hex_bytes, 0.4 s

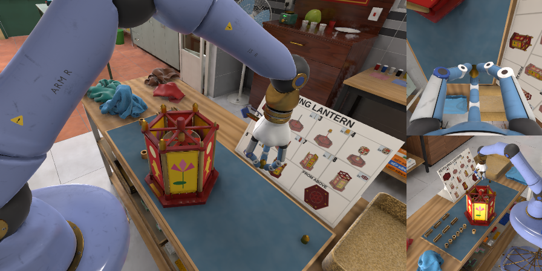R 177 413 413, 0 100 0, 99 0 14, 11, tips 0 -13 146, 11 7 145, -12 7 146. Base. Camera 1396, 2 62 79, 100 -4 0

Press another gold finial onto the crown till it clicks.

A9753656980280E8F8FFF800800800800800800800800800800800800
